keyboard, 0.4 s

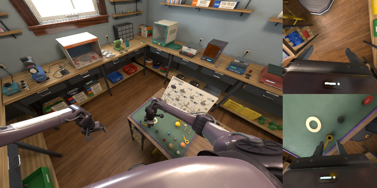R 68 782 349, 0 100 -1, 5 -1 -100, 42. L -330 715 248, 0 100 0, -97 0 -26, 110. Base. Camera 854, 0 75 66, 100 0 0

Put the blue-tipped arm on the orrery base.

R> d1 f5
